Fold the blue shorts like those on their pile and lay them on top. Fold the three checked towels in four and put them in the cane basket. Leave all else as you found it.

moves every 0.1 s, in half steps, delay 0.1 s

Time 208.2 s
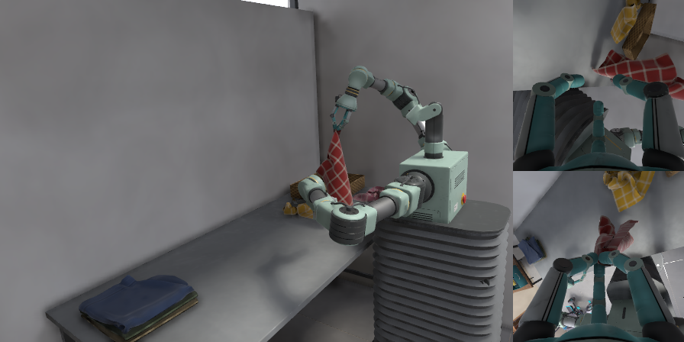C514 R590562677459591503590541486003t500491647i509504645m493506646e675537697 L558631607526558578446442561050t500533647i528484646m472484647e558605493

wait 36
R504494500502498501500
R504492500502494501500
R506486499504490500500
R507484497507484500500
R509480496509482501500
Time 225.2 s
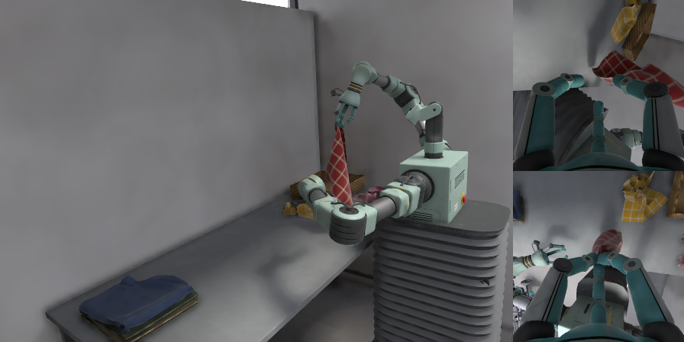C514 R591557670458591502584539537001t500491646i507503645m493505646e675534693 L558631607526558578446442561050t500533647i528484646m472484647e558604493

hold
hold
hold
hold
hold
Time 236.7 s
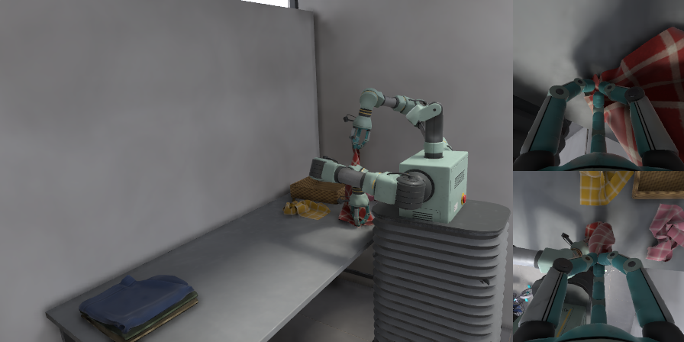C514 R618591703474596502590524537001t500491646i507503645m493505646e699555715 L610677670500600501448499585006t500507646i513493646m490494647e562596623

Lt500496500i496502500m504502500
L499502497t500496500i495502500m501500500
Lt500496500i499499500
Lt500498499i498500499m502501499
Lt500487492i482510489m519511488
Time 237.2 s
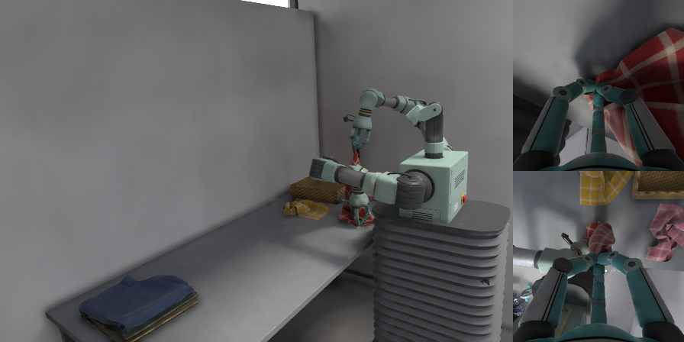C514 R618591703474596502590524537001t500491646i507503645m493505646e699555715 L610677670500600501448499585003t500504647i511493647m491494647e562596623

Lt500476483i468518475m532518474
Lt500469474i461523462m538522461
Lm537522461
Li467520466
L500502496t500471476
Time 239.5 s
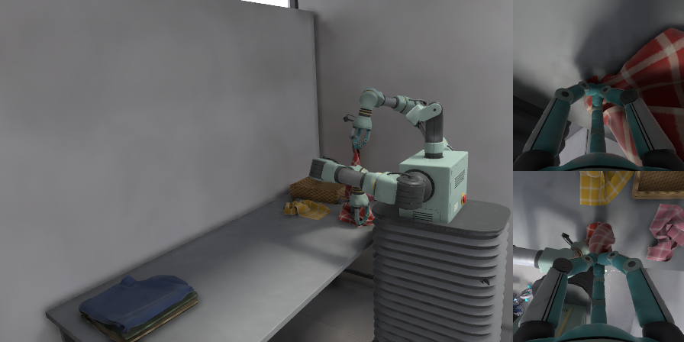C514 R618591703474596502590524537001t500491646i507503645m493505646e699555715 L610677670500600501448499585000t500502645i505495644m495495646e562597623

L502474497
L502466497
L501464498
L499466497
hold
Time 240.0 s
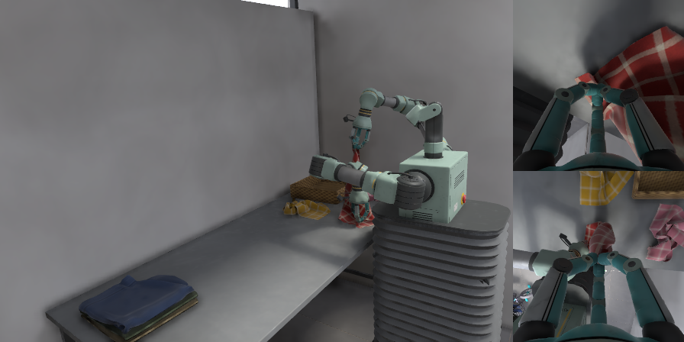C514 R618591703474596502590524537001t500491646i507503645m493505646e699555715 L610672670500600501448499585000t500502645i505495644m495495646e562593623

hold
L499494497
hold
hold
Lt500472478i469520469m533521466
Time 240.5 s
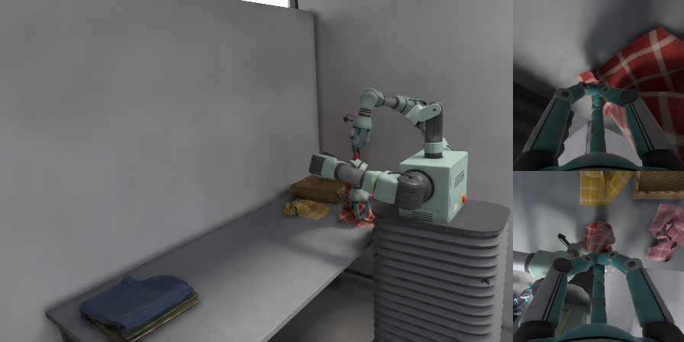C514 R618591703474596502590524537001t500491646i507503645m493505646e699555715 L610671670500600500448500585000t500502645i505495644m495495646e562592622

Lt500478483i475516477m528518474
L501498498t500484488i482512485m521514482
Lt500490492i489507491m514509489
Lt500496497i497502498m506504496
Lt500500499i501498500m501500499
hold
Lt500503501i504497502m498498501
Lt500502501i502499502m500499501
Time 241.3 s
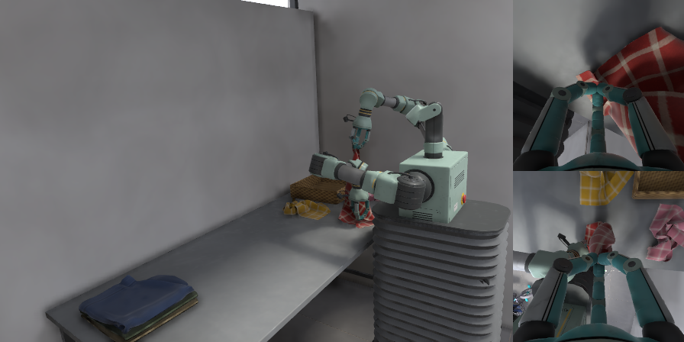C514 R618591703474596502590524537001t500491646i507503645m493505646e699555715 L610671670500600500448500585002t500506646i508493645m492494646e562592622

Lt500513501i507496502m491495501
L501498498500498500500t500520500i513493500m485492500
Lt500525500i519490500m479489500
L502498497500496500500t500519500i517491500m483491500
L502498497500496500500t500510500i511495500
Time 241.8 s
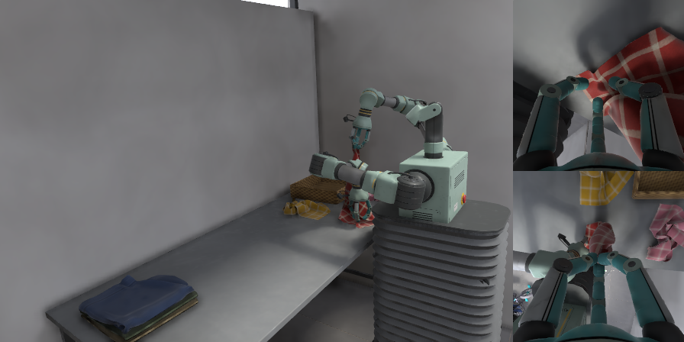C514 R618591703474596502590524537001t500491646i507503645m493505646e699555715 L610671670500600500447500585048t500533647i526484647m473484647e562592623

L504500498500494500500
L504500498500492500500i501500500m499500500
L504500498500492500500
L504500498500492500500
L504500498500492500500t500499500
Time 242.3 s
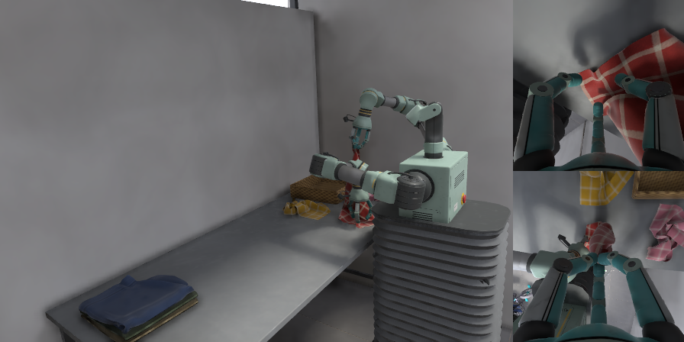C514 R618591703474596502590524537001t500491646i507503645m493505646e699555715 L611671670500600500443500582056t500536646i531482647m469482647e563593623

L504500498500492500500i500501500
L504500498501492498500
L504500498501492498500
L504500498500492500500
L504498498500494500500
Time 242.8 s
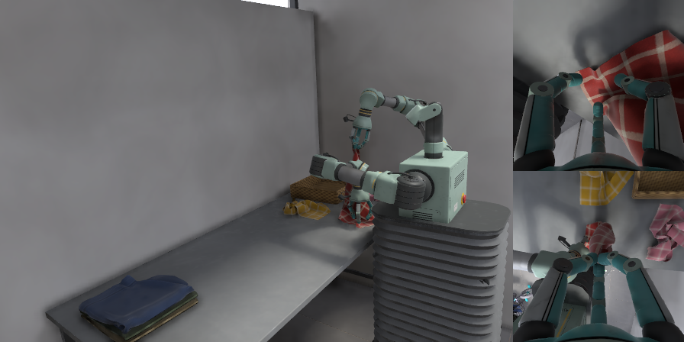C514 R618591703474596502590524537001t500491646i507503645m493505646e699555715 L612672670500600500438500579055t500535646i531483647m469482647e563593623

L506498499500494500500
L506498499500492500500
L506500499
L504500498500494500500
L501500498500496500500
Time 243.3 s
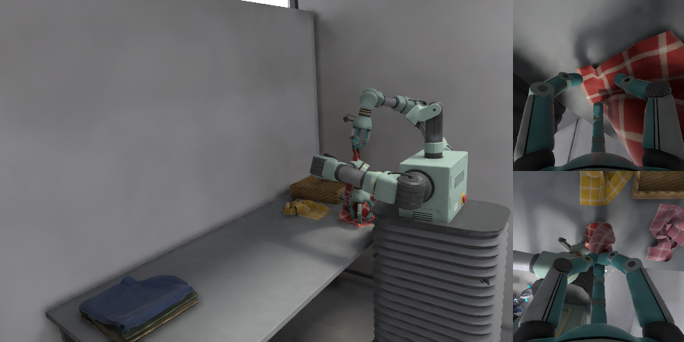C514 R618591703474596502590524537001t500491646i507503645m493505646e699555715 L613672670500600500435500576055t500535646i531483646m469482647e563594624

L501498498500496500500
hold
hold
hold
L499500497
L499506497
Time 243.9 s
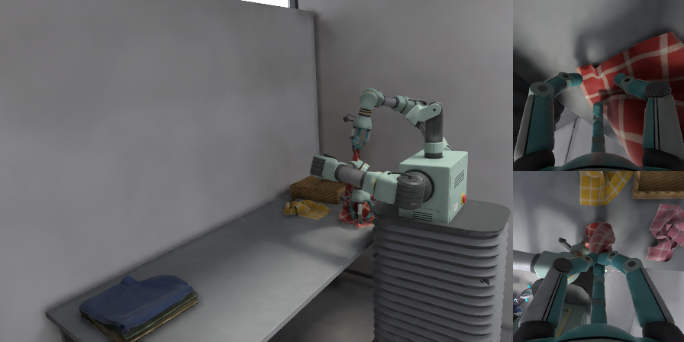C514 R618591703474596502590524537001t500491646i507503645m493505646e699555715 L613672670500600500434500575055t500535646i531483646m469482647e563594624

L500514496
L502518497
L501520498
L501518498
L499518497
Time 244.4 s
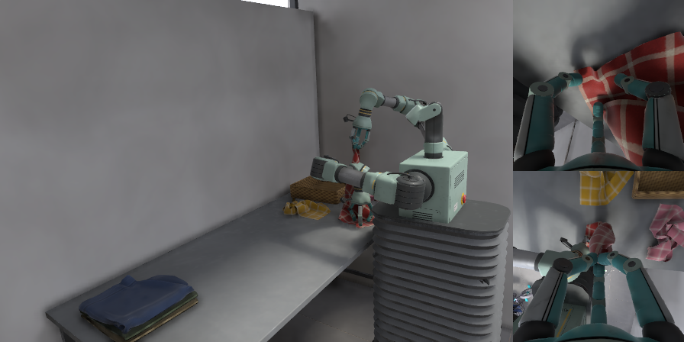C514 R618591703474596502590524537001t500491646i507503645m493505646e699555715 L613676670500600500434500575055t500535646i531483646m469482647e564597624

L499514497
L499510497
L499506497m500501500
Lm500501500
L499504497
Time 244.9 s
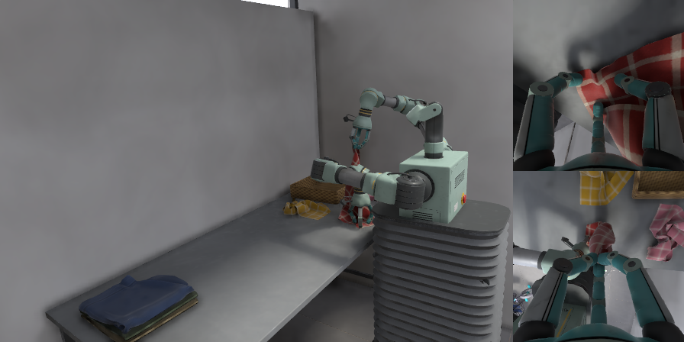C514 R618591703474596502590524537001t500491646i507503645m493505646e699555715 L613677670500600500434500575055t500535646i531483646m470482646e563598625

hold
L499502497
Li499499501
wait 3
Li499500501
Lt500495500i495502500m504503500
Lm504502500
Lt500495500i495502500m504502500
Lt500496500i496502500m504502500
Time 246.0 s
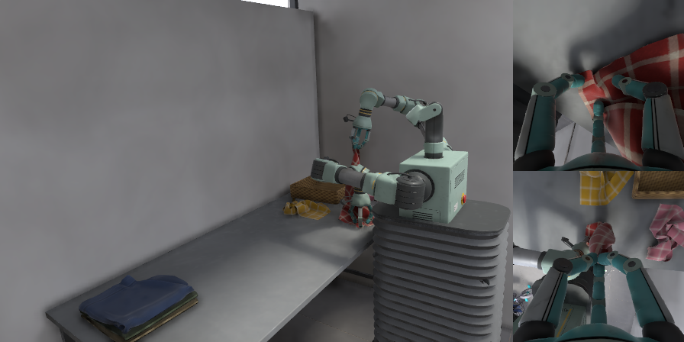C514 R618591703474596502590524537001t500491646i507503645m493505646e699555715 L613677670500600499434501575046t500530646i526484646m473484646e564598625

Lt500496500i496502500
Lt500496500i496502500m503502500
Lt500496500i497502500m503502500
Lt500496500i497502500m503502500
Lt500496501i497502501m503502501
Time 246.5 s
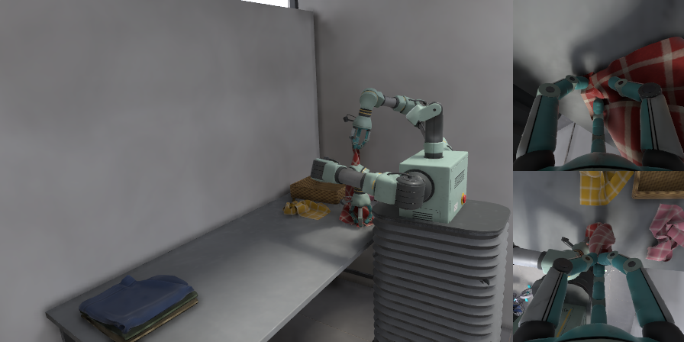C514 R618591703474596502590524537001t500491646i507503645m493505646e699555715 L613677670500600500434500575034t500524646i521488646m477487646e564598625

Lt500496501i497502501m503502501
Lt500496500i497502500m503502500
Lt500495500i496502500m504503500
Lt500495500i496502500m504503500
Lt500495500i496502500m504502500
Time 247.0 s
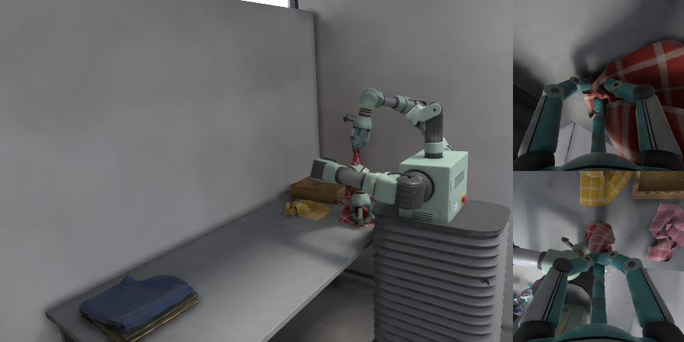C514 R618591703474596502590524537001t500491646i507503645m493505646e699555715 L613677670500600500434500575022t500517647i516491646m482490646e564598625

Lt500495500i496502500m504502500
Lt500495500i496502500m504502500
Lt500496500i497502500m504502500
Lt500496500i497502500m504502500
Lt500495500i496502500m504503500
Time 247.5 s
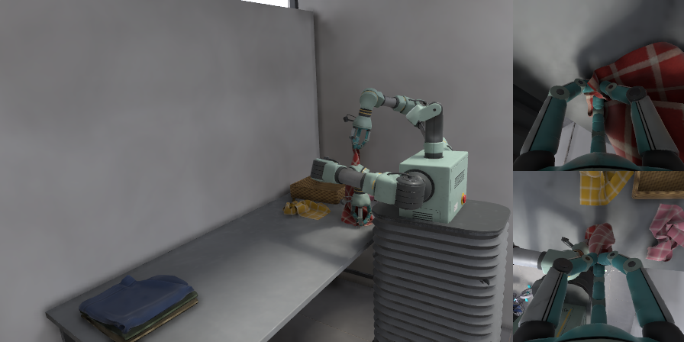C514 R618591703474596502590524537001t500491646i507503645m493505646e699555715 L613677670500600500434500575010t500510647i512493646m487492646e564598625

Lt500495500m504503500
Lt500500499i500501500m504503500
L500502496t500501499m505504499
Lm506504499
Lt500490496i489506494m510506494
Lt500477487i473515481m524514481
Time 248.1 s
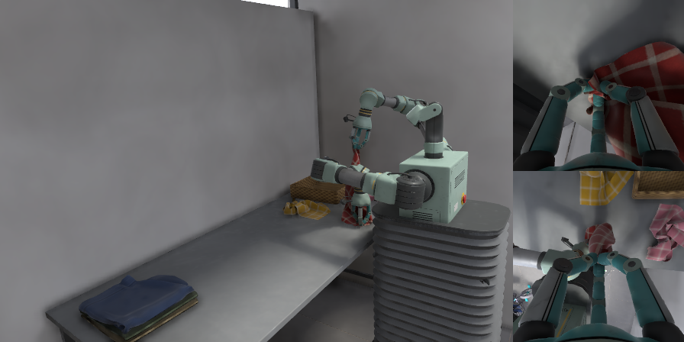C514 R618591703474596502590524537001t500491646i507503645m493505646e699555715 L613677670500600500434500575007t500510647i512494647m492495647e564598625

L499502497t500468477i462521465m535520465
Lt500468475i462522462m535521462
L501502498t500469476i462523463m534521464
hold
hold
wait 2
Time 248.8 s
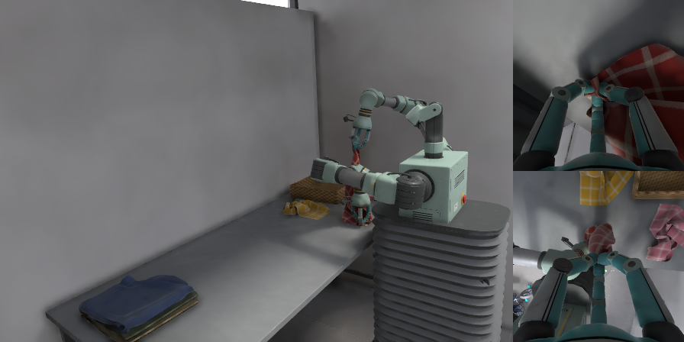C514 R618591703474596502590524537001t500491646i507503645m493505646e699555715 L613677670500600500433500575003t500507645i510493646m494495645e564598625

L500504496
hold
L500502496
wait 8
L501504498
hold
L502502497
hold
hold
hold
R500496496500502500500 L499498494
R500494496 L495492492
R500492496499504497500 L492486490500502500500
R499488497 L490478489
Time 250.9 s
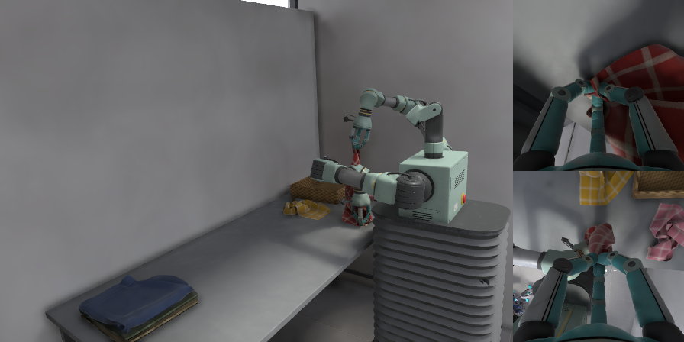C514 R618591703474597502590524536001t500491646i507503645m493505646e699555715 L612677670500600500434500575003t500507645i510493646m494495645e563597624

R499488497499504497500 L487470487502504501500
R499486497498504499500 L486464484
R500486496498506499500 L484458480500504500500
R500486496499506497500 L479454480500504500500
R500486496499508497500 L475448475500506500500
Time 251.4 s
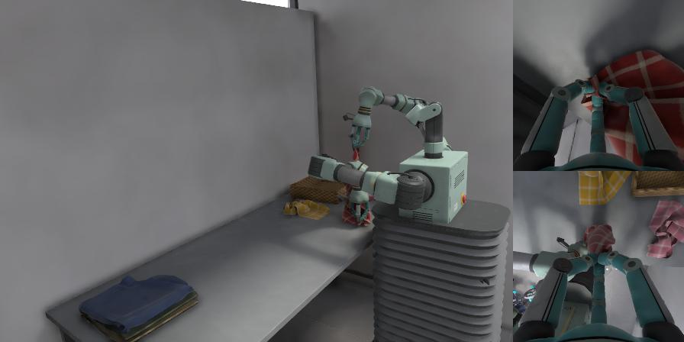C514 R618589703476597501592523533001t500491646i507503645m493505646e698553714 L609670667500600500436500577003t500507645i510493646m494495645e560592621

R499486497499508497500 L470444472
R499486497498508496500 L467440470500506500500
R499488497498508496500 L465440469500506500500
R500490496498510496500 L464440468500506500500
R500492496498510496500 L462440467500506500500
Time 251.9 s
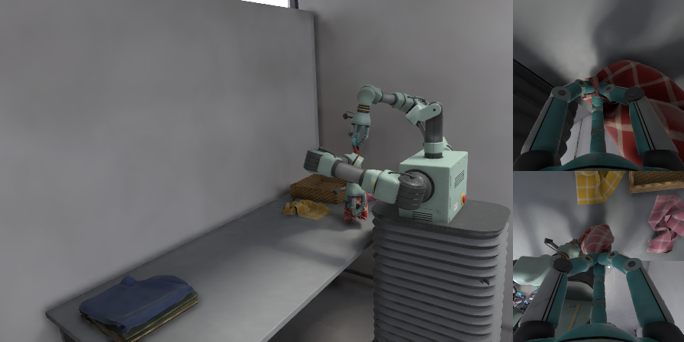C514 R618587703478598501594521527001t500491646i507503645m493505646e696551713 L603659662500600500439500579003t500507645i510493646m494495645e555584612

R500494496498510496500 L460440466500506500500
R499496497498510496500 L458440465500506500500
R498498496499510494500 L456440461500508500500
R496500495499510494500 L453440461500508500500
R494504494499510494500 L451440458500508500500
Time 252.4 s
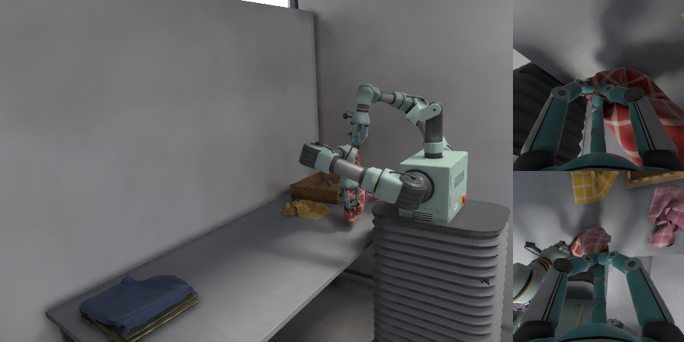C514 R617586703481598501596518521001t500491646i507503645m493505646e694550712 L594647655500600501442500582002t500507645i510493646m494495645e550576601

R494506494499512494500 L447440457500508500500
R493510493499512494500 L445440456500508500500
R493510493499512494500 L443440455500508500500
R488512493498510496500 L441440454500508500500
R488512493498510496500 L441442454500508500500
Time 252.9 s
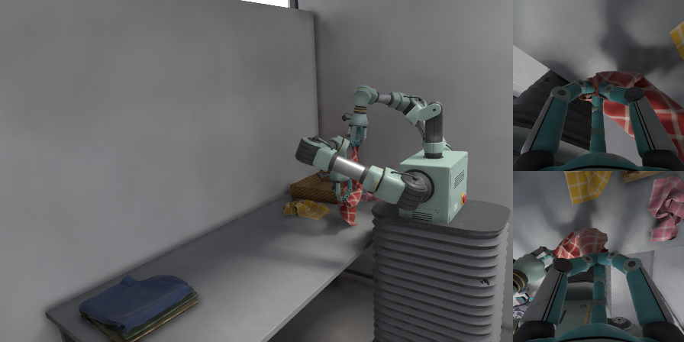C514 R616589702485599501598515513001t500491646i507503645m493506646e691550712 L583636647500600501447499585002t500507645i510493646m494495645e546569587

R488514493498510496500 L441444454500508500500
R489514491499510494500 L441446454499508502500
R489516491499510494500 L441450454499508502500
R489516491499510494500 L443452455499508502500
R489516491499512494500 L447456457500508500500
